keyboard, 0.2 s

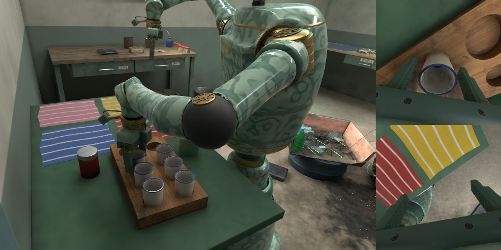R -157 236 1183, -5 100 -1, -11 0 99, 110. L -128 432 595, 1 100 1, 31 -1 95, 72. Base. Camera 1297, 3 45 89, 100 -6 0

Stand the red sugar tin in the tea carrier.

L> a2 r16 s1
